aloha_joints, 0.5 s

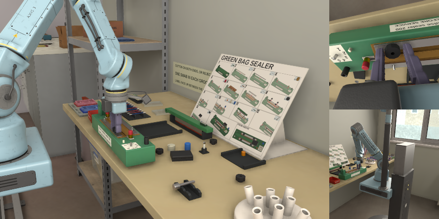R joints -35 37 -58 138 48 42 96, 389 -65 81, 0 0 -100, -4 100 0, 30. Torso joints 457. Base. Camera 79 -977 417, 44 85 -28, 89 -46 0
[-0.611, 0.637, -1.020, 2.409, 0.831, 0.734, 1.681, 0.41, 0.457, 0.000, 0.000, 0.000]

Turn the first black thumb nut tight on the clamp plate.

[-0.405, 0.508, -0.698, 2.375, 0.608, 0.557, 0.914, 0.41, 0.457, 0.000, 0.000, 0.000]
